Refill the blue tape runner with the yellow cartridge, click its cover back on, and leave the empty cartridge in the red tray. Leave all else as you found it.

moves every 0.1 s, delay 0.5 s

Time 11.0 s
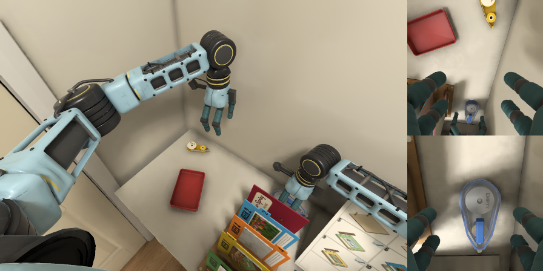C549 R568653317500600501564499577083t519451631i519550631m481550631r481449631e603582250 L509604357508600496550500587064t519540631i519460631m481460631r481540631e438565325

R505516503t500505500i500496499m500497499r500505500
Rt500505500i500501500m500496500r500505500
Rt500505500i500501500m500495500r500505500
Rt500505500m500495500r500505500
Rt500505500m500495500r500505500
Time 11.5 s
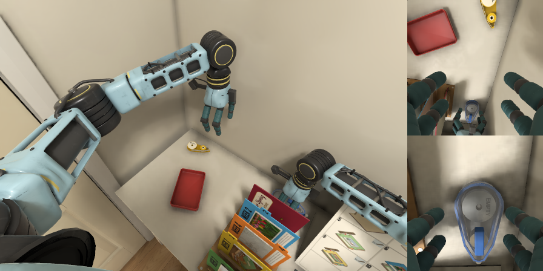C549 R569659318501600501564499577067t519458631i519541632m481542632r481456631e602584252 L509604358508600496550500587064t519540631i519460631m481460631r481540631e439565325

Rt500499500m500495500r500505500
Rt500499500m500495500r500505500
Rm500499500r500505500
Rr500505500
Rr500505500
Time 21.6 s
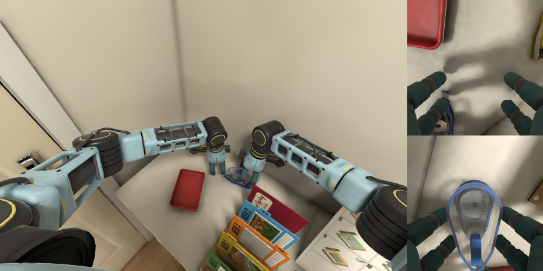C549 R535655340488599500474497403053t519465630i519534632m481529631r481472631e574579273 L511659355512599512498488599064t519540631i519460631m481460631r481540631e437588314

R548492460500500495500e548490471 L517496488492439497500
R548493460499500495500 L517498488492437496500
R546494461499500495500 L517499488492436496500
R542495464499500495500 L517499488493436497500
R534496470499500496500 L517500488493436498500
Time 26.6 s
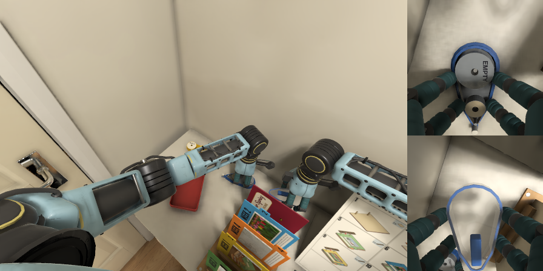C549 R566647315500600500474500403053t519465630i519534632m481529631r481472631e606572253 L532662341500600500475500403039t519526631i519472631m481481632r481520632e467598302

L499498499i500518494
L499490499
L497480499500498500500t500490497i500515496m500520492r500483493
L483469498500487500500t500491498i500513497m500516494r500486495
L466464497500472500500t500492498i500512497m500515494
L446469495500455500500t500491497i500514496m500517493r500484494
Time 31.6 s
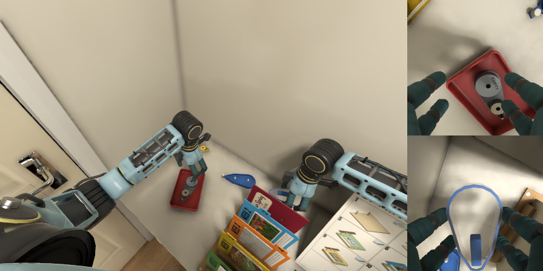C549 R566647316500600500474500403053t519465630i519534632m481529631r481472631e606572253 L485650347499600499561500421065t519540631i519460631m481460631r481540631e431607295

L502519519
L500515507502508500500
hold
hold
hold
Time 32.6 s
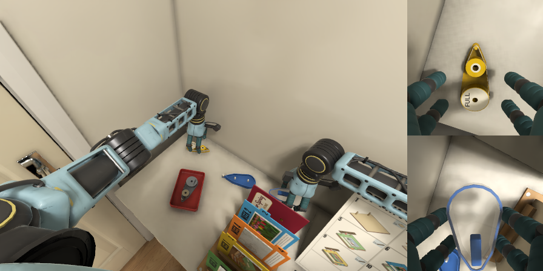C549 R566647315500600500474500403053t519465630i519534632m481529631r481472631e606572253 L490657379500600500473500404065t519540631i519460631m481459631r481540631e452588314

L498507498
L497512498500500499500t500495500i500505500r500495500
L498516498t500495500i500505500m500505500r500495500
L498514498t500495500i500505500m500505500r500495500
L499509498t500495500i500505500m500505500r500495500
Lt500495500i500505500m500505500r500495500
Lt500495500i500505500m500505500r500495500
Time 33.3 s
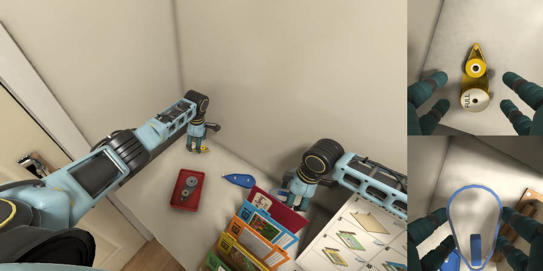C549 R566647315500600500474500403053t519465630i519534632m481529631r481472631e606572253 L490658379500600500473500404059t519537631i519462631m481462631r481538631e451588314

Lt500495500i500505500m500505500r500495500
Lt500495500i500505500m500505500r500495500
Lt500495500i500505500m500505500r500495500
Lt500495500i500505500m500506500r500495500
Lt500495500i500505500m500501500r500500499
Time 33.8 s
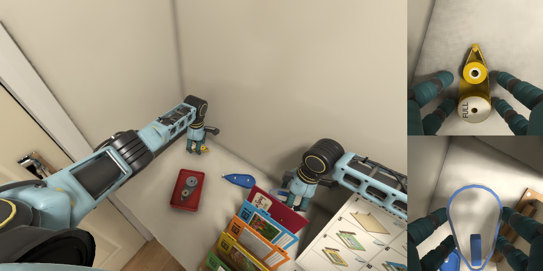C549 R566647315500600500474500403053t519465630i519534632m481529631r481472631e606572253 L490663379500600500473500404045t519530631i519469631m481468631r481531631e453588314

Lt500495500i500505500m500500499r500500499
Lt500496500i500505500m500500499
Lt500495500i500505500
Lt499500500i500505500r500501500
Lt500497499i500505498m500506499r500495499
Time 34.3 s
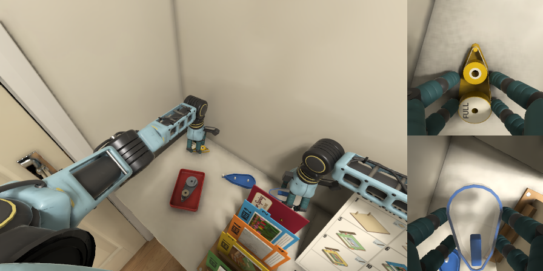C549 R566647315500600500474500403053t519465630i519534632m481529631r481472631e606572253 L490663379500600500473500404031t519523631i519476631m481473632r481527631e453588314

Lt500493497i500512495m500514496r500487497
Lt500487495i500518492m500520494r500480494
Li500518493m500519494r500480494
hold
Lm500519494
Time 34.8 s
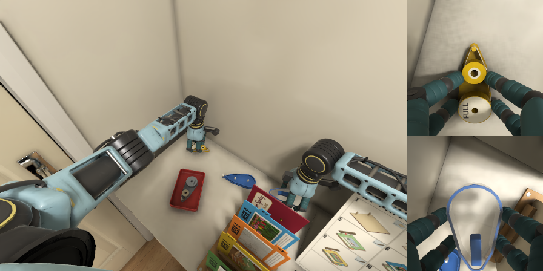C549 R566647315500600500474500403053t519465630i519534632m481529631r481472631e606572253 L490663379500600500473500404021t519518631i519480632m481472631r481527631e453588314

hold
hold
L500499498
hold
hold
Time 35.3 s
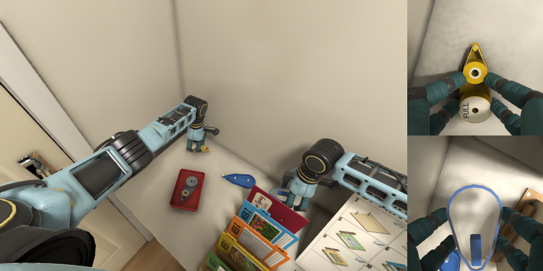C549 R566647315500600500474500403053t519465630i519534632m481529631r481472631e606572253 L490663379500600500473500404017t518516630i519483630m481475631r481526630e453588314

L500487498500501500500
L501476496500504500500
L508466490500518500500
L515463483500534500500
L523470476500551500500e489500501
L529479472500561500500
L531489470500567500500
L533495469500569500500
L533498468499570500500
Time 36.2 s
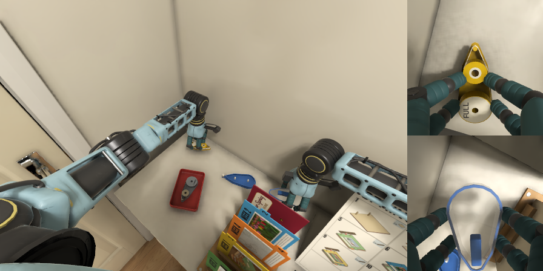C549 R566647315500600500474500403053t519465630i519534632m481529631r481472631e606572253 L491656378500600500465500406017t518516630i519483630m481475631r481526630e450589314

L533499468500570500500
L533499468500570500500
L533500469500570500500
L533500469499569500500
L532500470500569500500
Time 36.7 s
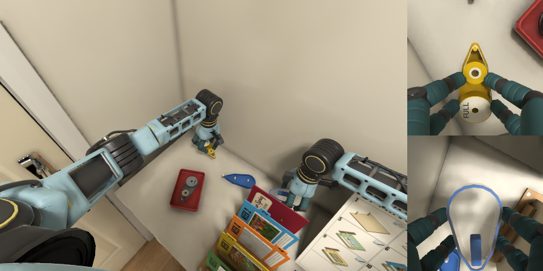C549 R566647315500600500474500403053t519465630i519534632m481529631r481472631e606572253 L502650368500600501408501460017t518516630i519483630m481475631r481526630e447590314

L532499470500569500500
L532499470500569500500
L532501469500569500500
L532503470500568500500
L529509472500563500500i499516494m499519494r499481494
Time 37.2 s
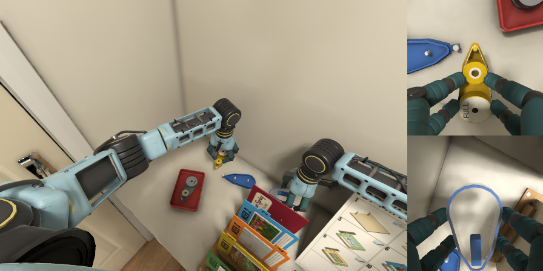C549 R566647315500600500474500403053t519465630i519534632m481529631r481472631e606572253 L515650357500600500413500549017t518516630i519483630m481475631r481526630e451590313

L525515476500554500500
L516519483500537500500
L509519491
L502514496
L500508498500503499500
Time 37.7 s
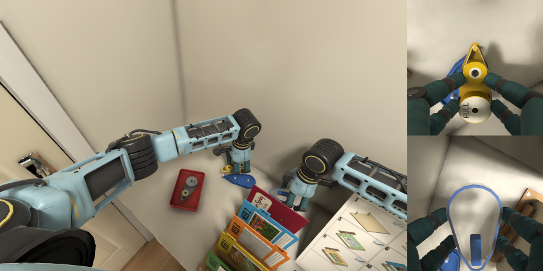C549 R566647315500600500474500403053t519465630i519534632m481529631r481472631e606572253 L527651345500600500485500599017t518516630i519483630m481475631r481526630e457588313

hold
hold
Rt500523495i500464486r500536484 Li499516494m499519494r499480494
hold
Li499516494m499519494r499480494
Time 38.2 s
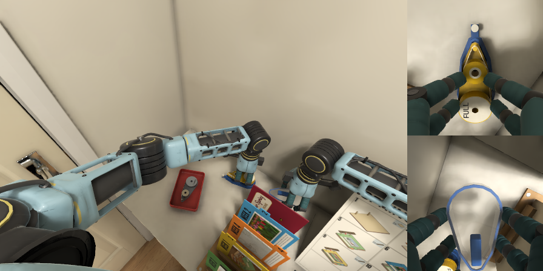C549 R566647315500600500474500403053t519465630i519534632m481529631r481472631e606572253 L533657340500600500525500597017t518516630i519483630m481475631r481526630e463589311

Lt501490496i499516494m499519494r499481494
L499499500i499516494m499519494r499481494
Li499516494m499519494r499481494
Li499516494m499519494r499481494
Li499516494m499519494r499481494
Li499516494m499519494r499481494
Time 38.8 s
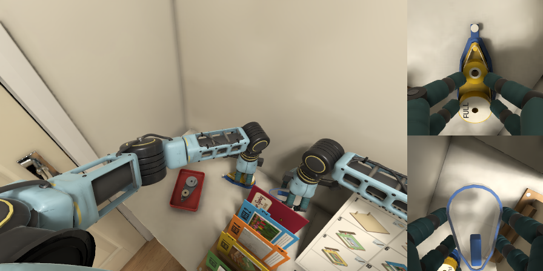C549 R566647315500600500474500403053t519465630i519534631m481529631r481472631e606572253 L533658340501600500526500597017t518516630i519483630m481475631r481525630e463589311

Li499516494m499519494r499481494
Li499516494m499519494r499481494
Li499516494m499519494r499480494
L499500499i499516494m499519494r499480494
L499501500500498500500i499516494m499519494r499480494
L499503500i499516494m499519494r499481494
L499505500i499516494m499519494r499481494
L499507499i499516494m499519494r499480494
L499508499i499516494m499519494r499480494
L499508499i499516494m499519494r499480494
L499507499i499516494m499519494r499481494
L499506499i499516494m499519494r499480494
L499505499i499516494m499520494r499480494
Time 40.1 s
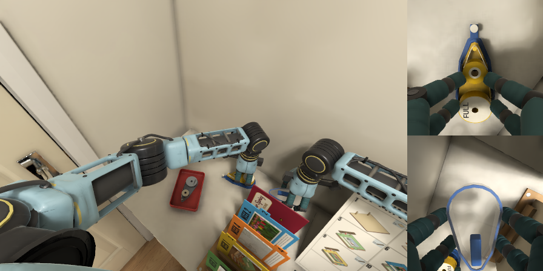C549 R566647315500600500474500403053t519465630i519534631m481529631r481472631e606572253 L533659341500600500524500597017t519516630i519483630m481475631r481525630e463589311

Li499516494m499520494r499480494
L499502499i499516494m499520494r499480494
Li499516494m499520494r499480494
L498500500i499516494m499520494r499480494
Li499516494m499520494r499480494
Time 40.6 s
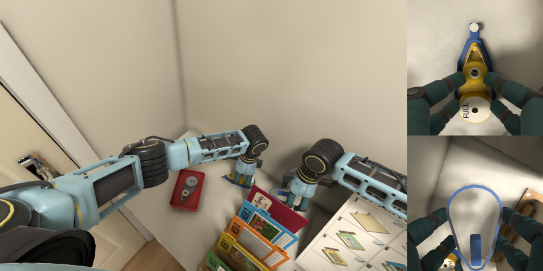C549 R566647316500600500474500403053t519465630i519534631m481529631r481472631e606572253 L533661341501600500524500597017t519516630i519483630m481475631r481525630e464590310

Li499516494m499520494r499480494
Li499516494m499520494r499480494
Li499516494m499520494r499480494
Lt500491497i499516494m499520494r499480494
Lt500495498i499508497m499510497r499490497
Lt501500500i500501500m500501500r500501500
L499500499t500502500i500498500m500498500r500502500
Lt500504500i500496500m500496500r500504500
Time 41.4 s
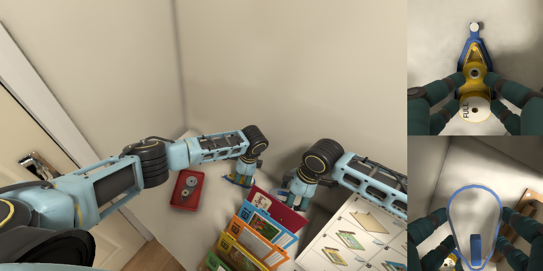C549 R566647316500600500474500403053t519465630i519534631m481529631r481472631e606572253 L533662341500600500524500597018t519516630i519482630m481474631r481526630e464590310

Lt500510500i500490500m500493500r500507500
Lt500512500i500489500m500493500r500507500
Lt500509500i500492500m500498500r500502500
Lt500504500i500497500m500503500r500497500
Lt500500501
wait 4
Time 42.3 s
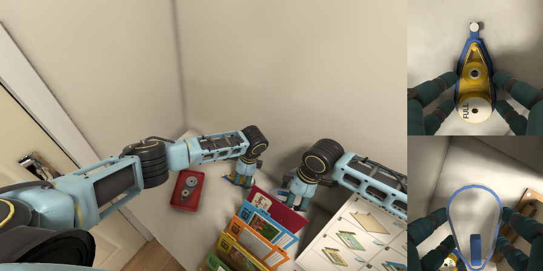C549 R566647315500600500474500403053t519465630i519534631m481529631r481472631e606572253 L533662341500600500524500597041t519529630i519472631m481467631r481533630e464590310

hold
L498493499
L498488499
L499485500e497493506
L499486498
L497490493500499500500
L495494486499498500500
L494497481
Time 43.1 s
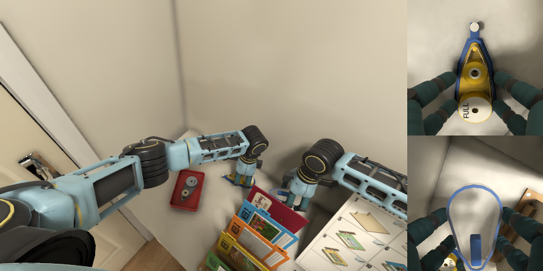C549 R566647315500600500474500403053t519465630i519534631m481529631r481472631e606572253 L533662341500600500524500597042t519529631i519471631m481471631r481529631e464590310

L493500479
L494503483500499501500
L496505489
L498507495
L499508498500500500500
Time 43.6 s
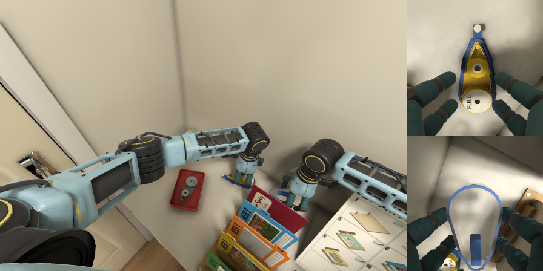C549 R566647315499600500474500403053t519465630i519534631m481529631r481472631e606572253 L532657339501600500524500597042t519529631i519471631m481471631r481529631e461589312

L499507499
L499507499
Lt499501500
L499504499
L499500499r500500501
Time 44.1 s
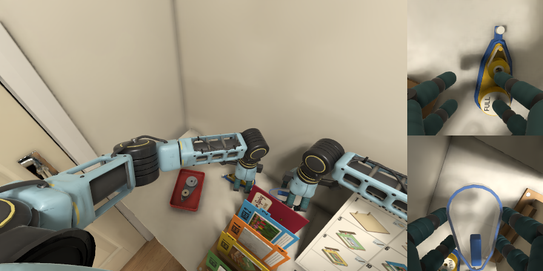C549 R566647315500600500474500403053t519465630i519534631m481529631r481472631e606572253 L531658334500600500522500598042t519529631i519471631m481471631r481529631e459591311

L499496499
L499491499t500501501
L499487499r500501501
L499488499
hold
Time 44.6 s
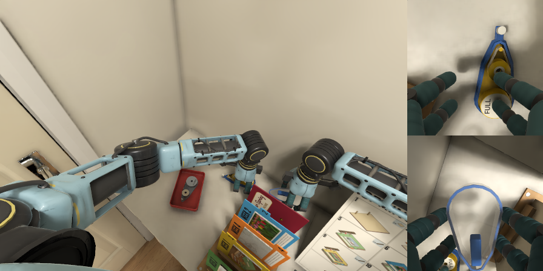C549 R566647316500600500474500403053t519465630i519534631m481529631r481472631e606572253 L531660334500600501522499598041t519528631i519471631m481471631r481529630e459591311

hold
Lr500499499
hold
hold
R494500503 L498490499t500506499i500494500m500494500r500506500
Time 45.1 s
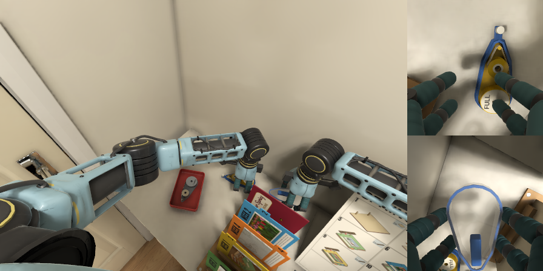C549 R566647315500600500474500403053t519465630i519534631m481529631r481472631e606572253 L531657334500600500522500598043t518529631i519471631m481471631r481529632e458591311

R487501508 L496481502i500493500m500493500r500507500
R478501516 L486474511
R469502522500499500500 L474473522t500503500
R463502527 L459476535r500502500
R459503530 L448479544
R458503531 L442483550
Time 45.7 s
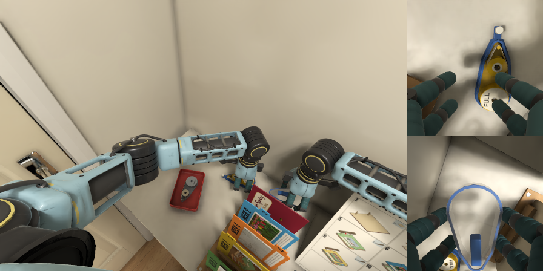C549 R566647316500600500474500403053t519465630i519534631m481529631r481472631e606572253 L531656334500600500522500597044t518530631i519470631m481470631r481529631e458590312

R457504531 L439486552
R457504531501499500500e451502530 L438487553
R457505531e447501528 L439488552
R461508529 L442489549
R466512525501499500500 L449491543
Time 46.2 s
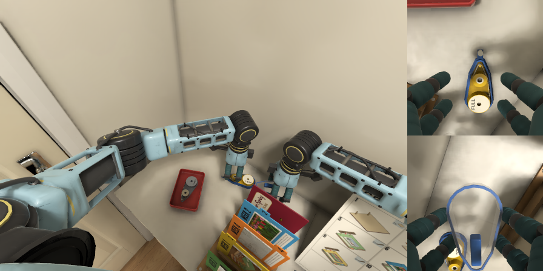C549 R555648324499600499475499403053t519465630i519534631m481529631r481472631e596574262 L521647343500600500522500597056t518536631i519464631m481464631r481536631e449587316

R477515517 L460493534
R488516508 L471494524
R496512502 L484495513
L492497506
hold
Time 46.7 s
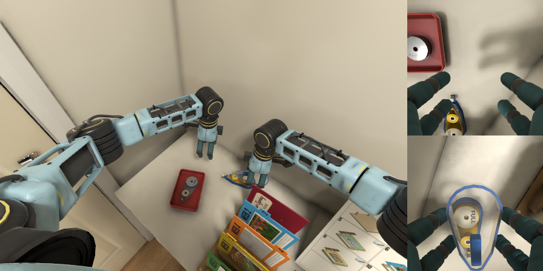C550 R539650336500600499476499403053t519465630i519534631m481529631r481472631e578576273 L498642363500600499522500597056t518536631i519464631m481464631r481536631e436582318

hold
hold
hold
hold
hold
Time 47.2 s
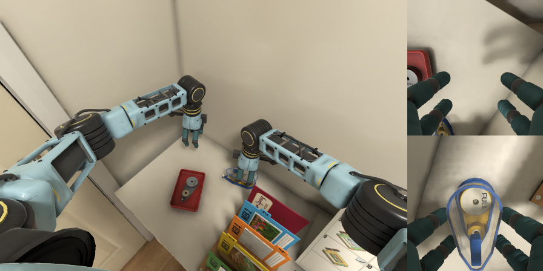C550 R534655341499600499476499403053t519465630i519534631m481529631r481472631e568578275 L487640372500600500522500597056t518536631i519464631m481464631r481536631e433579319

R501499498 L502499498
hold
R501499498 L502499498
hold
Ri500465487r500536483
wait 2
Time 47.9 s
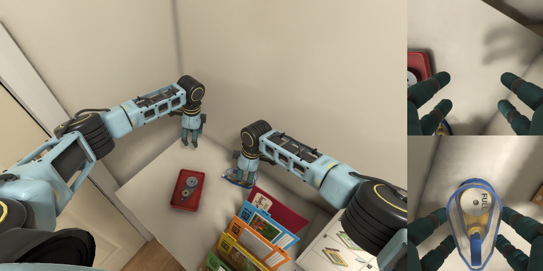C550 R534656341500600500476500403053t519465630i519534631m481529631r481472631e568578275 L487640373500600500522500597056t518536631i519464631m481464631r481536631e433579319

R501502498500501501500
R501506497
R501509497499502501500
R501511497
R501512498
R500511498
R501510499
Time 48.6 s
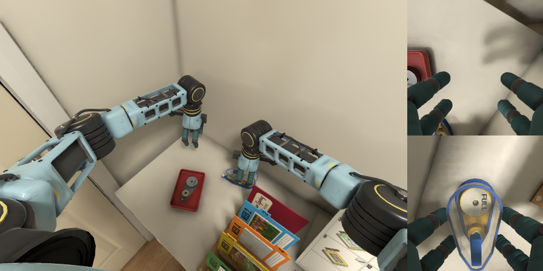C550 R534656340499600500476499403053t519465630i519534631m481529631r481472631e568578275 L487640373500600500522500597056t518536631i519464631m481464631r481536631e433579319

R501508498
R501507498
R500507498
R500507499501500500500
R500508498
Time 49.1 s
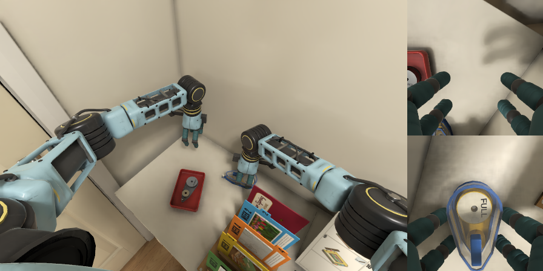C550 R534660340499600499474498403053t519465630i519534631m481529631r481472631e566580275 L487640373500600500522500597056t518536631i519464631m481464631r481536631e433579319

R500510498
R500510498
Rt500524494i500465488m500465486r500534486
hold
hold
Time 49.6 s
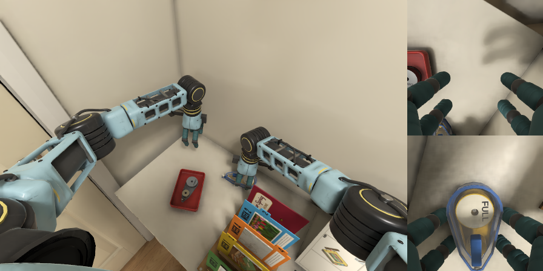C549 R534663341499600499474499403053t519465630i519534631m481529631r481472631e564581275 L487640373500600500522500597056t518536631i519464631m481464631r481536631e433579319

hold
R500506498
R500503498
R500500498
R500497498
R500494498
R500492498 L500498498
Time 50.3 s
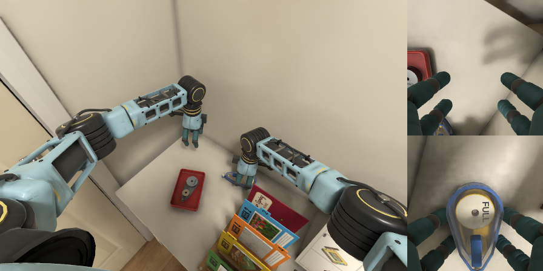C549 R534663341499600499475499403053t519466630i519534631m481529631r481472630e563581276 L488640373500600500522500597056t518536631i519464631m481464631r481536631e433579320

hold
hold
R501497498
hold
hold
